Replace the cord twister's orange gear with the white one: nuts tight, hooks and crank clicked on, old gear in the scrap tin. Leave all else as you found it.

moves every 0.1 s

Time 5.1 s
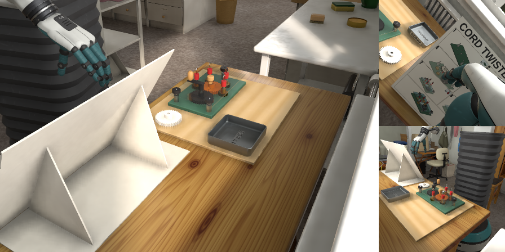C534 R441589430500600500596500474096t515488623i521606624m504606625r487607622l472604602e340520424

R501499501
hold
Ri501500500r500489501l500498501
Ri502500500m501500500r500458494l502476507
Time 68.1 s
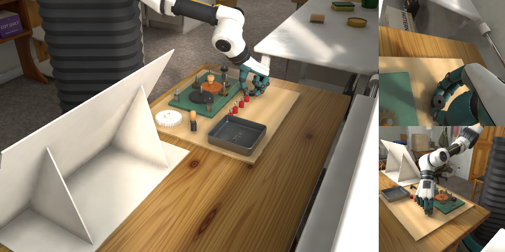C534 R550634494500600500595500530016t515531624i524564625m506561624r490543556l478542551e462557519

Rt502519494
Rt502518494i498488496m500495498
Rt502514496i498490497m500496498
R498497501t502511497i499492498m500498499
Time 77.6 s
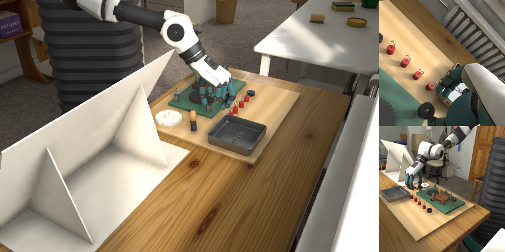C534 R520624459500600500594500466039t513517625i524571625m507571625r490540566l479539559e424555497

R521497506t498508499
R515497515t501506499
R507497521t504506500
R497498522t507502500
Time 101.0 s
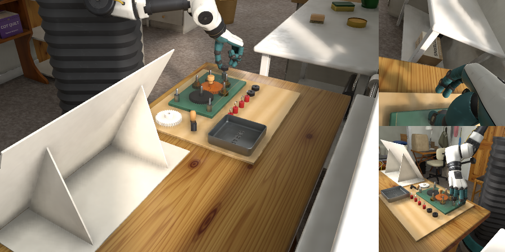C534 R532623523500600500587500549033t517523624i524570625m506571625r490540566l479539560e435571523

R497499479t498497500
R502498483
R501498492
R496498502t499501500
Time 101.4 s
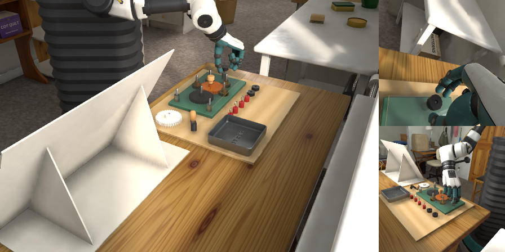C534 R532623517500600500587500550035t516521624i524570625m506571625r490540566l479539560e435569518

R493499506
hold
hold
hold
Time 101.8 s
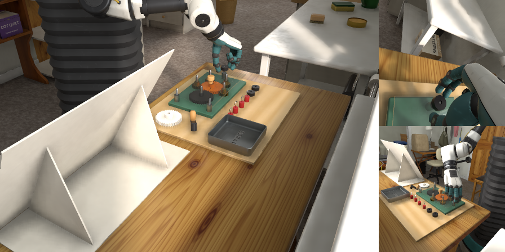C534 R531623518500600500587500550034t515522624i524570625m506571625r490540566l479539560e433569518

hold
hold
R499497501t500504500i500496500m501496500
R498496501500499500500
R499496500500496500500t500504500i500496500m500496500
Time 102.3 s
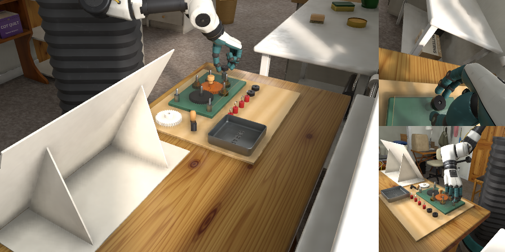C534 R530623518500600500587500550028t515525624i524568625m507568625r490540566l479539560e433569518

R500497500500492500500t500504500i500496500m500496500
R500498500499481500500i500496500m500496500
R500499501499470500500t500504500
R500498500500462500500t502519494i498491498m499492497r500500498l500500499
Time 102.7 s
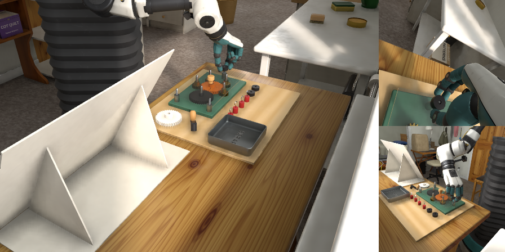C534 R530623518500600499572500569021t515528624i524564625m507564625r490540566l479539560e438567516

R500498500501459500500t505538482i497481493m499482491r500500497l501500497
R500498501500460500500t506545474i496477489m499479488r500500497
R500498502500463500500t504538480i497478490m499482490r500500497l501501497
R500497502500467501500t504534484i497478491m497482492r500500497l501501497
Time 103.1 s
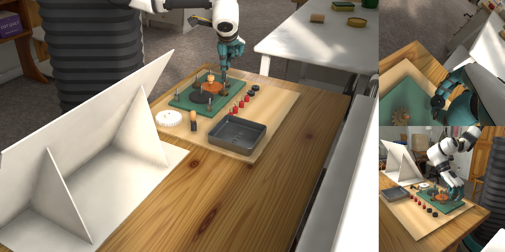C534 R531623518500600500526500597016t516532623i523564625m508562624r490540563l479539557e453562518

R499497501500473501500t502528488i499484495m497487495r500500497
R499496501500484500500t501520493i498488497m500492498r500500497l500500498
R499496501t500516495i500490497m501494498r500501497l500500498
R499496501t499508498i499493498m501497499l500500498
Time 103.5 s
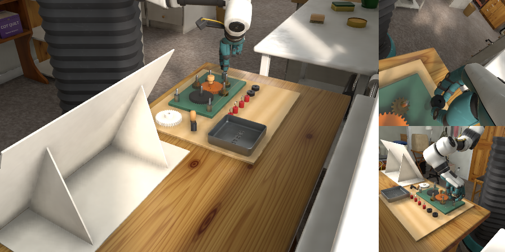C534 R531622518500600501500499600017t515531624i524564625m505562625r490540559l479540553e462558521

R499496500499500500500t499506499i499495499m501498499r500501497l500501498
R499496500t500505499i499497499m501499499
Rt501505499r500502499l500501500
Ri500496499r499501501
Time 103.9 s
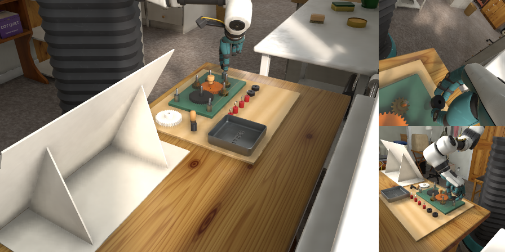C534 R531622518500600500500500600019t515530624i524564625m507563625r490541557l479541552e462558521

R499498501t501507498i499495499m499497499
Rt501511497i499493498m499495499r500501500
R499495501500501500500r500501499l500501499
R499489501500502500500t501512497i499492498m500494499
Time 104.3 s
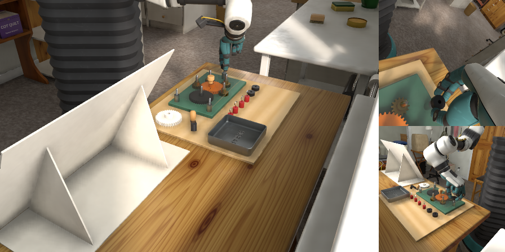C534 R531621518500600500501500600018t515530624i524564625m506562625r490543557l478541552e462558521

R500484501500506500500m500495498
R502485500500512500500t501511497r500500499
R507489499500517500500t500509497i499494498m500497498
R512494497500519500500t500507498i499495499m500498499
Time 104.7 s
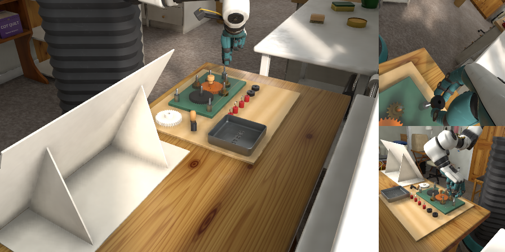C534 R532616517500600500515500599018t515530624i524563625m506562625r490543556l478542551e458559518

R515497497500519500500
R516498497500520500500t501509498i499494498m500497499
R516498497500520499500t501511498m500496499
R516498497500519499500t501511497
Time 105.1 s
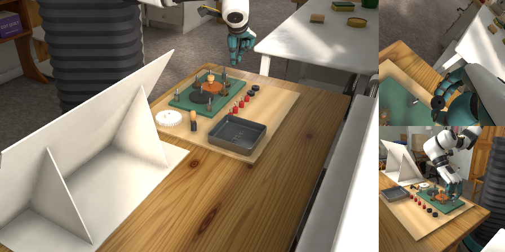C534 R539616516499600500542500591018t514530624i524563625m506562625r490543556l478542551e458559518

R515498497500519499500t501510497m500497499
R516498497500519500500t501509498
R516499497499519500500t501508498
R517498497499519499500t501509498
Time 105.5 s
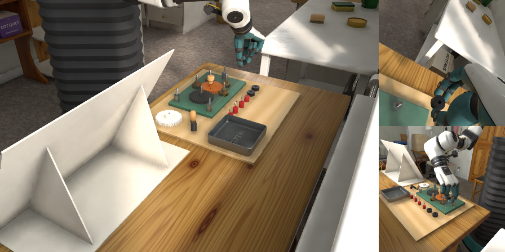C534 R546616514499600500564500577018t514530624i524563625m506562625r490543556l478542551e458559519

R516498498499519499500
R515498497500519499500i499495499
R515498497500519500500t502510498i499494499
R516498497500519500500t501509498
